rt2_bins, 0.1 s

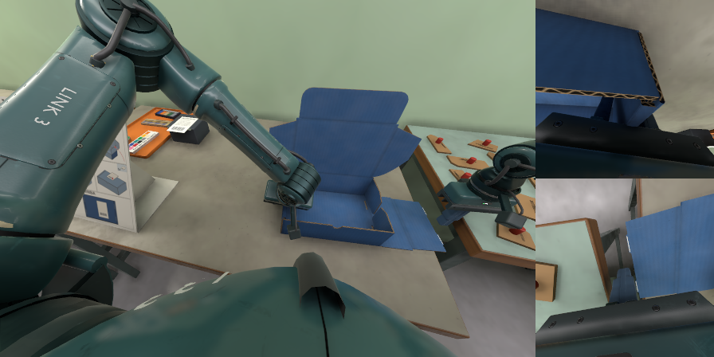R 446 -387 29, 1 0 -100, -9 100 0, 0. L 421 40 21, 44 16 -89, -7 99 14, 34. Base. Head 12 46. Camera 106 17 442, 68 14 -72, 21 -98 0

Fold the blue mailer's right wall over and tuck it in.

0 128 128 124 128 128 128 255 128 128 128 128 128 128 176 128 128 128 128 128
